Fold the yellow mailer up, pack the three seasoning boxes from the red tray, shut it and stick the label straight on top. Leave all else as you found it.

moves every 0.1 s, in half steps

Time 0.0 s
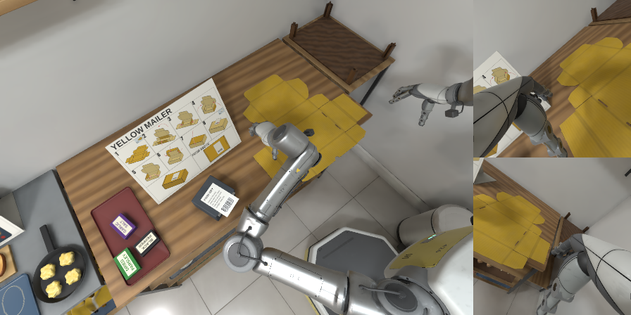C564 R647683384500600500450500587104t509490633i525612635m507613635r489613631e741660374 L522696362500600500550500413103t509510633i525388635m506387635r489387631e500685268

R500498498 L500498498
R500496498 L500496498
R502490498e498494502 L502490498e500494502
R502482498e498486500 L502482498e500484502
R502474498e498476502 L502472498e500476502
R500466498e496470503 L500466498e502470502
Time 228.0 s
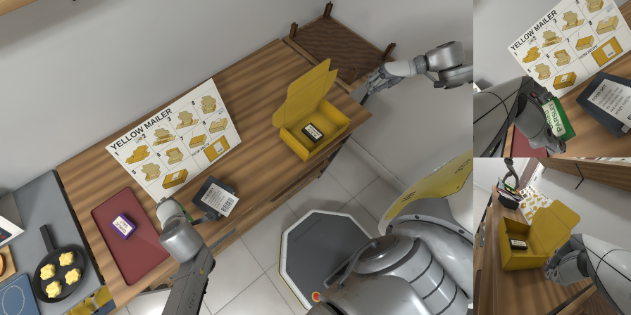C564 R626689414470595504405469510000t518547634i525559636m507555635r488555631e730601380 L450692295499600500566501425085t510500634i525397638m507400636r489400631e475594201

L592492565500502498500t495480500e484546527
L592494565t495480500e482556538
L592494565t495480500
L592498563500502500500t495480500
L592498563500504500500t495480500
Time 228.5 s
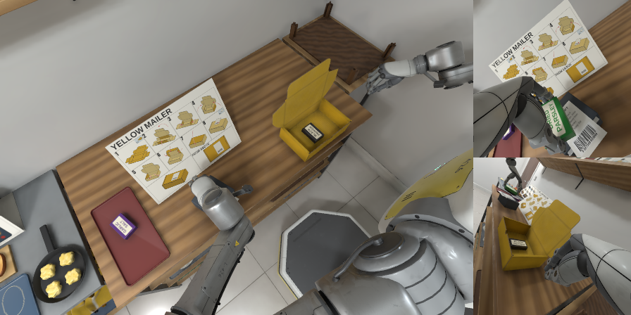C564 R626689414470595504405469510000t518547634i525559636m507555635r488555631e730601380 L474691312500600500565500424085t510500634i525397638m507400636r489400631e472611210

L592500563t495480500
L592500563t495480500e495586578
L592500561500502500500t495480500e499582587
L594500561t495480500
L594500561500502500500t495480500
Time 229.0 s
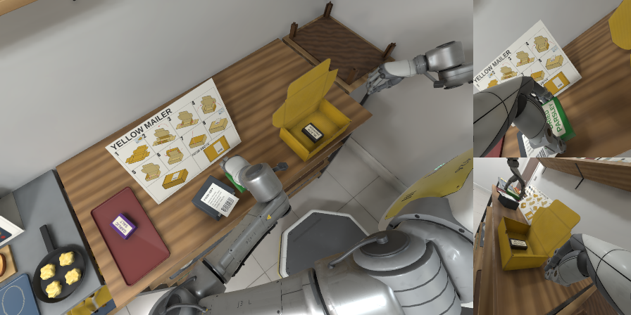C564 R626689414470595504405469510000t518547634i525559636m507555635r488555631e730601380 L501691330500600500564500423085t510500634i525397638m507400636r489400631e472634230

L594500561500504500500t495480500i500502500
L591502559t495480500e526568607
L592500561t495479500e531560612
L590500564500502498500t495479500i500501500e541556611
L590502564t495479500e549552609
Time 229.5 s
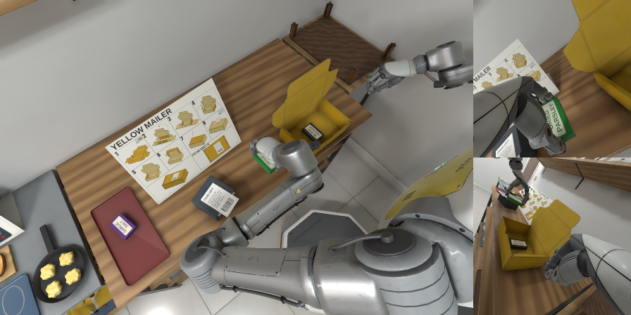C564 R626689414470595504405469510000t518547634i525559636m507555635r488555631e730601380 L522692345500600500562500422085t510500634i525398638m507400636r490400631e480652258

L588502564500502500500t495479500e553544609
L588502564t495479500e557536606
L588502566t495479500e562528601
L586502566t495479500r499505501e567522596
L586502566t495479500e568518592
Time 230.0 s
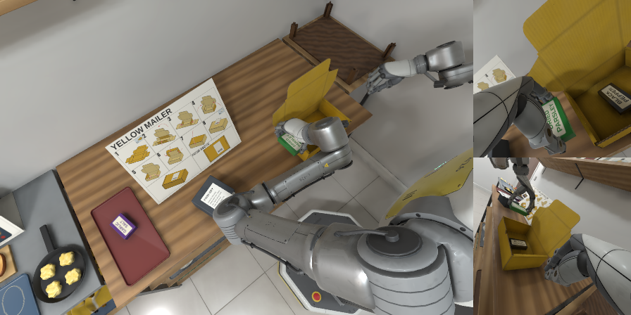C564 R626689414470595504405469510000t518547634i525559636m507555635r488555631e730601380 L546693363500600500562500421085t510500634i525398638m507400636r489400631e496661285

L586502566t495479500e572512587
L584502567t495479500r500504500e573506583
L582502567t495479500e574500577
L584504567t495479500e578496574
L585504569t495479500i499500500e579490570
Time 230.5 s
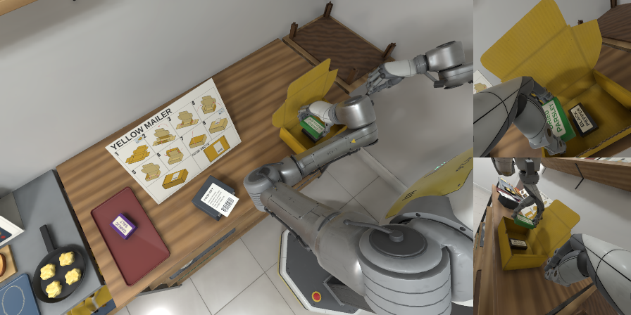C564 R626689414470595504405469510000t518547634i525559636m507555635r488555631e730601380 L571694383500600499562500421085t510500634i525398638m507400636r489400632e516663307

L583504569t495479500r500505500e580486565
L581504569t495479500e578478564
L561502550t495479500i500501500e553474552
L528500522t495479500e521482527
Lt495479500
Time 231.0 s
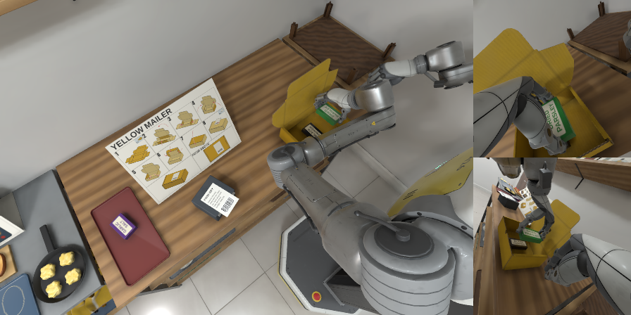C564 R626689414469595504405469510000t518547634i525559636m507555635r488555631e730601380 L586696396499600499562500421085t510500634i525398638m507400636r489400631e532658321

Lt495479500
L497498496t495479500
Lt495479500
Lt495479500
Lt495479500
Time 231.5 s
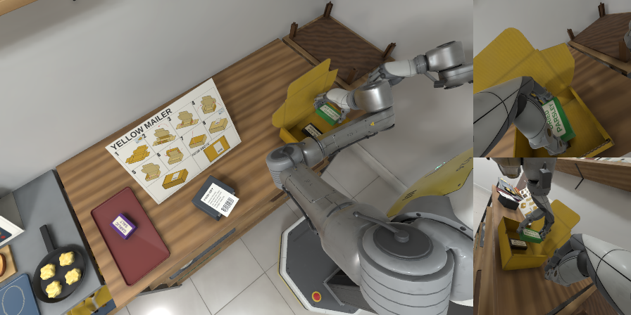C564 R626689414469595504405469510000t518547634i525559636m507555635r488555631e730601380 L585696395500600500562500421085t510500634i525398638m507400636r489400631e532658321

Lt495479500
Lt495479500
Lt495479500
Lt495479500
Lt495479500
Lt495479500
Lt495479500
Lt495479500
Lt495479500i500499500
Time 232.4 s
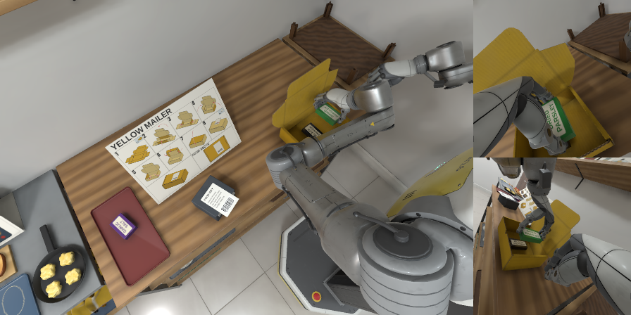C564 R626689414469595504405469510000t518547634i525559636m507555635r488555631e730601380 L585696395500600500562500421085t510500634i525398638m507400636r489400631e532658321

Lt495479500
Lt495479500
Lt495479500i500502500
Lt494480499
Lt494480500
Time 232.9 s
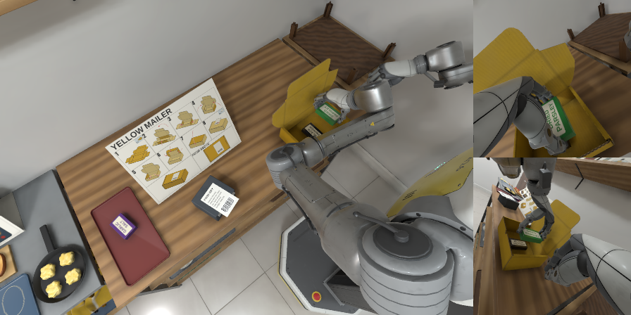C564 R626689414469595504405469510000t518547634i525559636m507555635r488555631e730601380 L585696395500600500562500421085t510499634i525397637m507399636r489400631e532658321

Lt494480499
Lt494480500m500510499
Lt494480500
Lt494480500r500506501
Lt494480500
Lt494480500
Lt494480500r500505500
Lt494480500
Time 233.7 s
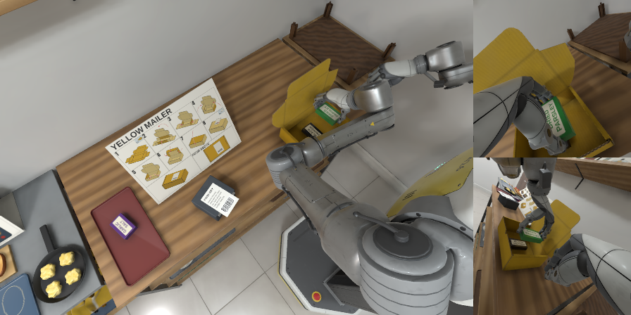C564 R626689414469595504405469510000t518547634i525559636m507555635r488555631e730601380 L585696395500600500562500421085t510499634i525397637m507399636r489399632e532658321

Lt494480500
Lt494480500
Lt494480500
Lt494480500
Lt494480500
Lt494480500
Lt494480500
Lt494480500
Lt494480500
Lt494480500
Lt493480500
Lt493480500
Lt493480500
Lt493480500
Lt493480500
Lt493480500
Lt493480500
Lt493480500
Lt493480500
Lt493480500
Lt493480500
Lt493480500
Lt493480500
Lt493480500
Lt493480500
Lt493480500
Lt493480500
Lt493480500
Lt493480500
Lt492480500
Lt492480500
Lt492480500
Lt492480499i501501500
Lt492480499
Lt492480500r500506501
Lt492480500
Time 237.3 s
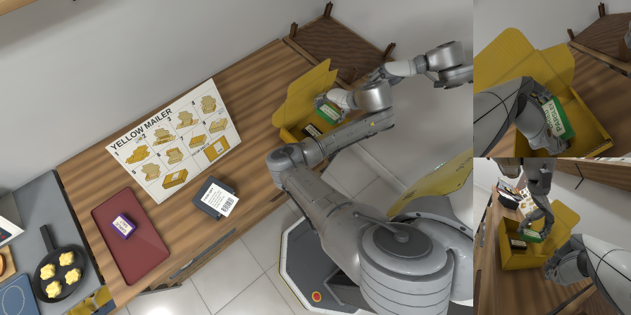C564 R626689414469595504405469510000t518547634i525559636m507555635r488555631e730601380 L585696395500600500562500421085t510499634i526397637m507399636r489399632e532658321

Lt492480500
Lt492480500r500505500
Lt492480500
Lt492480500i500501501
Lt492480500
